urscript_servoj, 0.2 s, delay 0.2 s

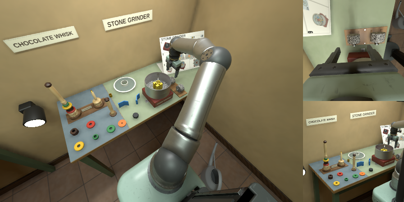R joints 68 53 49 75 -43 65 -106, 522 -425 130, 6 -7 -100, -100 -1 -6, 85. Torso joints 493. Camera -4 108 699, 52 -35 -78, -55 -83 0
servoj([1.1905, 0.9222, 0.8509, 1.3163, -0.7473, 1.1306, -1.8540])
rq_move(58)
set_torso([0.493])

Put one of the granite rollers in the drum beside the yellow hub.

servoj([1.1951, 1.0054, 0.8445, 1.2688, -0.7261, 1.1148, -1.8996])
